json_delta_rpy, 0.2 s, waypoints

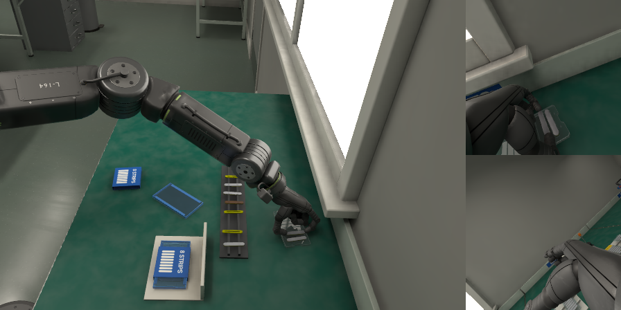R 486 -30 322, -15 98 -10, 98 16 8, 81, tips 13 -10 103, 18 89 104, 3 90 105, -11 90 102, -24 88 86. L 408 752 11, 31 -15 -94, -43 -90 0, 25, tips 14 -13 90, 13 -65 92, 5 -36 57, -8 -34 51, -18 -34 46. Base. Camera 740 303 630, -63 49 -61, 58 81 5

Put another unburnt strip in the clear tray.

{"right": {"position": {"x": -0.2, "y": -0.1, "z": 0.2}, "rotation": {"roll": 0.1, "pitch": -0.1, "yaw": 0.0}}, "left": {"position": {"x": 0.3, "y": 0.4, "z": -1.3}, "rotation": {"roll": 0.3, "pitch": -0.3, "yaw": 0.5}, "grip": 0.27, "thumb": {"thumb_x": 0.1, "thumb_y": -1.5, "thumb_z": 0.2}, "index": {"index_x": 0.6, "index_y": 2.5, "index_z": -1.2}, "middle": {"middle_x": 0.0, "middle_y": 0.0, "middle_z": 0.3}, "ring": {"ring_x": -0.1, "ring_y": 0.4, "ring_z": 0.5}, "little": {"little_x": 0.2, "little_y": 0.0, "little_z": 0.2}}, "base": {"forward": -0.1, "left": 0.1, "turn_left": 0.0}}
